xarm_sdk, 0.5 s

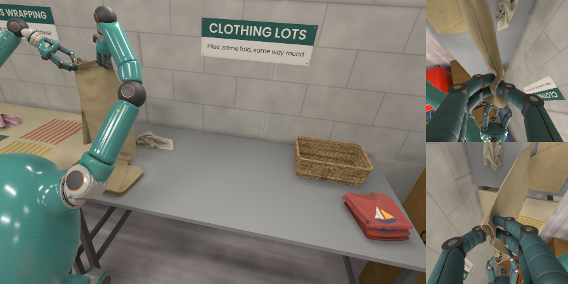R 518 -74 538, 38 41 -83, -91 0 -41, 0, tips 0 -15 145, 12 1 147, -12 0 146. L 518 79 521, 25 -75 -62, 93 1 37, 0, tips 0 5 145, 12 -11 147, -12 -12 146. Base. Camera -437 -753 828, 84 17 -52, 22 -97 4
right.set_servo_cartesian([517.6, -73.8, 537.5, -153.4, 22.1, -79.4])
right.set_gripper_position(0)
right.move_thumb(0.0, -15.3, 145.5)
right.move_index(11.5, 1.0, 146.6)
right.move_middle(-11.5, -0.3, 146.2)
left.set_servo_cartesian([517.6, 78.9, 521.4, 148.9, 43.9, 67.7])
left.set_gripper_position(0)
left.move_thumb(0.0, 5.1, 145.0)
left.move_index(11.5, -10.6, 147.2)
left.move_middle(-11.5, -11.5, 146.1)
base.move(0.0, 0.0, 0.0)

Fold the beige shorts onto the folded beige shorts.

right.set_servo_cartesian([516.8, -75.0, 538.1, -153.3, 22.2, -79.4])
right.move_thumb(0.0, 11.8, 130.9)
right.move_index(11.5, -19.7, 134.4)
right.move_middle(-11.5, -20.2, 134.6)
left.set_servo_cartesian([517.1, 78.3, 521.8, 148.9, 43.8, 67.7])
left.move_thumb(0.0, -20.1, 129.3)
left.move_index(11.5, 11.7, 136.3)
left.move_middle(-11.5, 8.5, 136.8)
base.move(1.6, 9.4, 0.0)
